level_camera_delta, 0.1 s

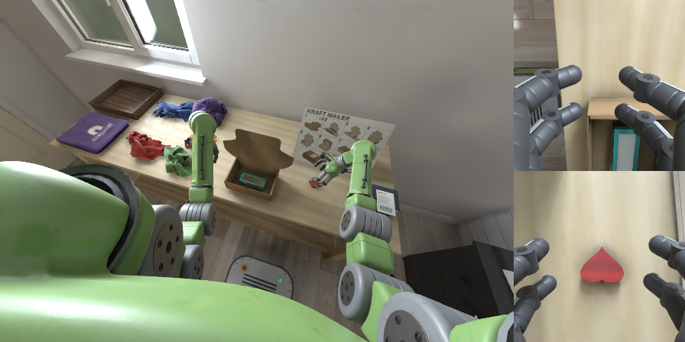R 299 729 443, -39 91 16, 39 0 92, 82, tips 19 -49 147, 18 49 147, -18 48 146, -18 -48 146. L -223 646 453, -16 99 6, 33 0 94, 30, tips 19 23 146, 18 -23 147, -18 -23 147, -18 22 146. Base. Head 17 57. Camera 1621, 0 84 54, 100 0 0

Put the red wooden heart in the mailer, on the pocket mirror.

R500509500500501500497t500503500i500498500m500498500r500502500 L500500499500500500501t500500500i500500500m500500500r500500500 B500500500
